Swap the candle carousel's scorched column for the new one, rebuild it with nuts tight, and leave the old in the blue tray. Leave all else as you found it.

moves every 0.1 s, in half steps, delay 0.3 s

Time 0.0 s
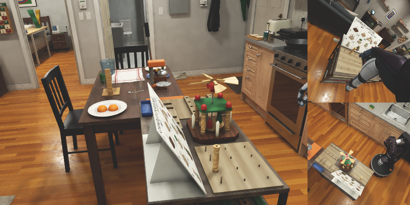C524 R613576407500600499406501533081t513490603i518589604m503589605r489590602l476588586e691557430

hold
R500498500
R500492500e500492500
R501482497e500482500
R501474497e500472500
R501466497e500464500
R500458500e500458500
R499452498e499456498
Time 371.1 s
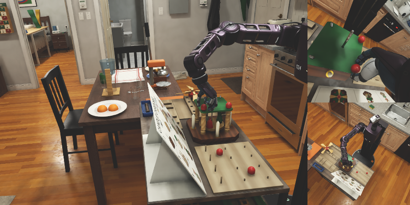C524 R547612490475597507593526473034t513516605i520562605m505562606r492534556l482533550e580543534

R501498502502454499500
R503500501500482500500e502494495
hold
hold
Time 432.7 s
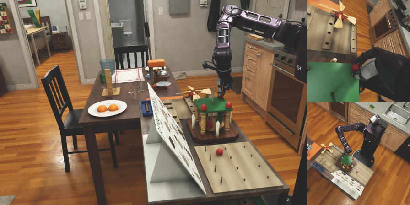C524 R572612520487597477548526584021t513523604i520556605m505556605r492534555l482533549e589528560

R504500494500614500500r500500498l500500498e504506516
R501500493498622501500
R501500493498622501500r500500498l501501498
R500500494498620501500e519518546
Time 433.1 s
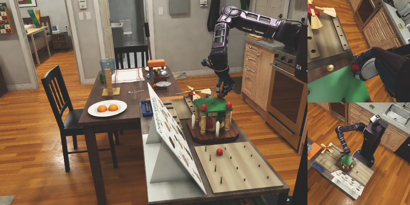C524 R573612520479597485578526557020t512523604i520555605m506555605r492534552l482533547e589529561

R500500494500622500500e524534559
R498500494500622500500r500501499l500501499e528540564
R496500495500622500500e530532559
R496500495501622502500e531522550
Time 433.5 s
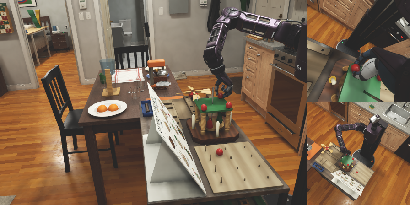C524 R572611520475597505594526479019t512523604i520554606m506555605r492533550l483533545e591531567

R497502497499620503500
R497500497499622503500t503507499m499497500r500501499e531508539
R497500499498620501500
R497500499498618501500e521512524
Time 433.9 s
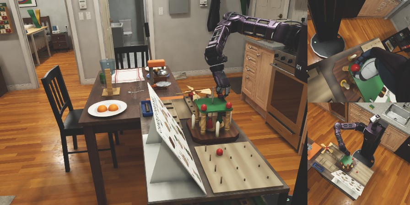C524 R572611520490596525537527411019t512523604i520555606m506555605r492534549l482534544e596537578

R498500501498618501500e517524521
R498500501500622500500
R499500503500622500500
R501500502500622500500
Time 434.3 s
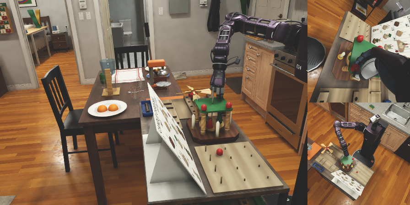C524 R572611520509596525468526409019t512523604i520554606m505554605r492535549l482534544e602538585

R501500502499622503500e478496477
R501502502501624502500e468480463
R502502504500614500500m500495498e466458447
R503502503500598500500e469454446
